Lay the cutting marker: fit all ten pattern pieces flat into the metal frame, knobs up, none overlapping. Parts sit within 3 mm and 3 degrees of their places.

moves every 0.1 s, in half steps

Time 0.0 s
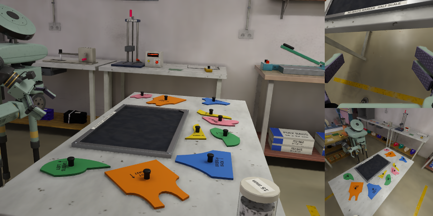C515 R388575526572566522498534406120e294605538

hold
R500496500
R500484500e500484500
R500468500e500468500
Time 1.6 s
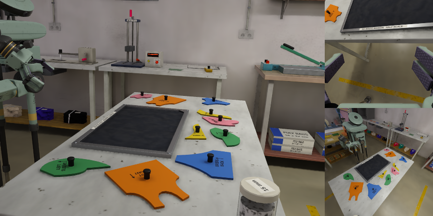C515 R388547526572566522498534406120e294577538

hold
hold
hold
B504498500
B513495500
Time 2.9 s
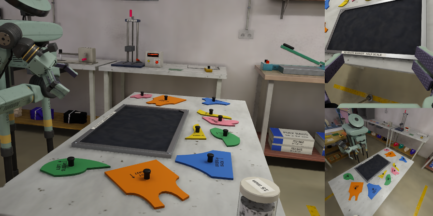C515 R421547499572566522498534406120e326577511

B559477500
B553479500
B545482500
B536485500
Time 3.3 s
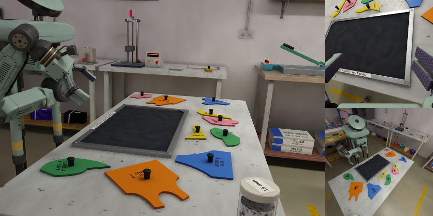C515 R440547483572566522498534406120e345577496

B527489500
B515494500
hold
hold
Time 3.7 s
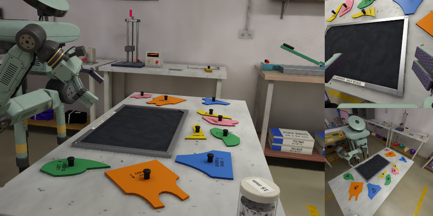C515 R446547478572566522498534406120e352577490

hold
hold
hold
R500500500
hold
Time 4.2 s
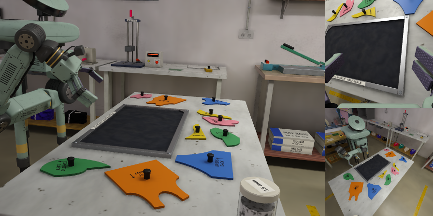C515 R446547479572566522498534406120e351577490

hold
R505500493498504502460
R514500482497508504460
R529500462495516511460
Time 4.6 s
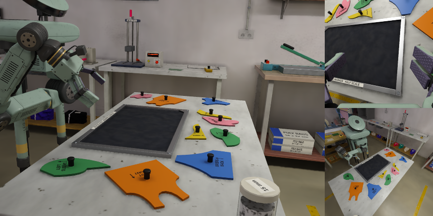C515 R447547477571568519495532406115e352576490

R545502442494526517460
R559508424493534523460
R565520413491540525460
R571538408491542527460
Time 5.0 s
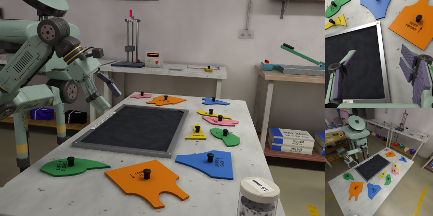C515 R460550460560580499466524409076e359563487

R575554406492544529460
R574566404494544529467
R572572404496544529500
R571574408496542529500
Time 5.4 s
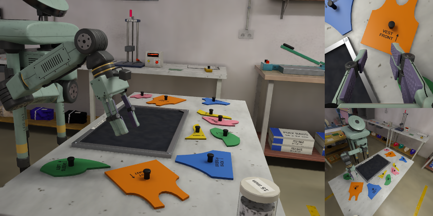C515 R473562442542589483439513422044e377553485

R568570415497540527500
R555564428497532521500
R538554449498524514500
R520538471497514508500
